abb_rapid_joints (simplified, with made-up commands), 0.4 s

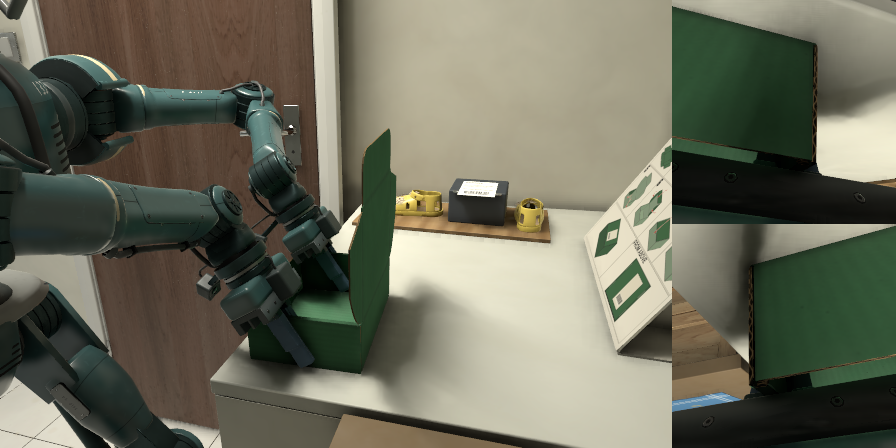R joints 90 15 -109 101 -126 73 -81, 498 -10 19, 53 -1 -85, 4 100 1, 6. L joints 85 51 -104 116 -133 64 -104, 503 197 20, 54 -1 -84, 3 100 1, 6. Torso joints 345. Base. Camera 671 -523 382, -23 92 -33, 97 23 -3
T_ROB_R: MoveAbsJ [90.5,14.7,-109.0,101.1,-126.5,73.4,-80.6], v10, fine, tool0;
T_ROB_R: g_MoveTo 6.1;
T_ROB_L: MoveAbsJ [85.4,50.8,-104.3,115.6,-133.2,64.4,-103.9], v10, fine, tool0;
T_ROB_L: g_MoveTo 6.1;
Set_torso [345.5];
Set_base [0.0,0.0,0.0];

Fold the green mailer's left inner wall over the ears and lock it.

T_ROB_R: MoveAbsJ [90.7,14.7,-109.0,101.4,-126.5,73.6,-80.4], v10, fine, tool0;
T_ROB_R: g_MoveTo 5.2;
T_ROB_L: MoveAbsJ [85.6,51.0,-104.2,115.7,-132.9,64.4,-104.2], v10, fine, tool0;
T_ROB_L: g_MoveTo 5.5;
